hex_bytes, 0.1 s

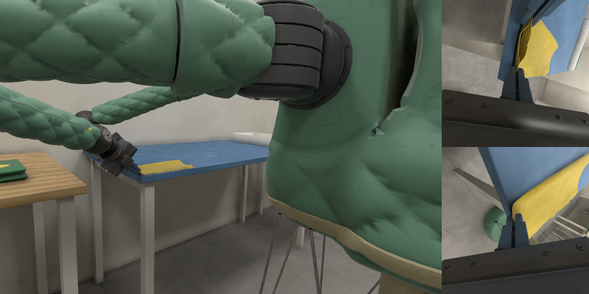R -357 221 936, 61 77 16, 59 -58 56, 2. L -295 221 869, 31 60 73, 45 -77 44, 2. Base. Camera 1040, 1 14 99, 100 -4 0

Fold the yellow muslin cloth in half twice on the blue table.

7F28547D885080B7EAF7F8038647EF89A804839FFF800800800
